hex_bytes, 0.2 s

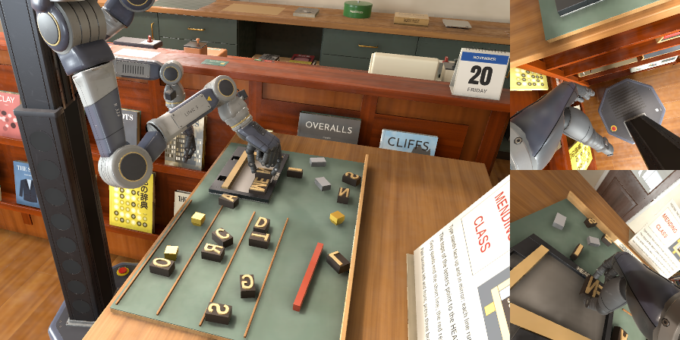R 42 591 1004, 2 100 -5, 97 -3 -26, 24, tips 15 20 124, 15 72 125, 7 46 63, -10 43 56, -22 42 51. L -249 655 1224, -53 82 -19, -84 -54 2, 96, tips 15 12 123, 21 -106 124, 4 -106 125, -13 -107 122, -28 -104 102. Base. Camera 645, 1 51 86, 100 -3 0

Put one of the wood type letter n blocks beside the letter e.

8008018757FA7F3804E8E800800800800800800800800800800800800800800800800800800800800800000800800800800800800800800800800800800800800800800800800
